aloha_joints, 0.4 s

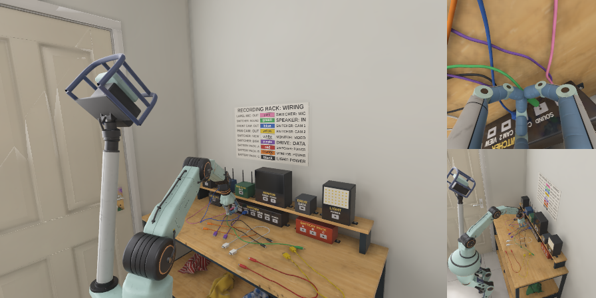R joints -24 45 64 -13 48 6, 627 255 31, 27 0 -96, 88 41 24, 0, tips 0 -3 132, 10 7 132, -7 4 132. Torso joints 233. Base. Camera -331 -605 628, 72 68 -15, 68 -73 -5
[-0.416, 0.789, 1.125, -0.234, 0.836, 0.112, 0.00, 0.000, -0.003, 0.132, 0.010, 0.007, 0.132, -0.007, 0.004, 0.132, 0.233, 0.000, 0.000, 0.000]

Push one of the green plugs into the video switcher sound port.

[-0.400, 0.839, 1.036, -0.205, 0.873, 0.104, 0.00, 0.000, 0.006, 0.125, -0.003, -0.002, 0.122, 0.004, -0.002, 0.122, 0.233, 0.000, 0.000, 0.000]
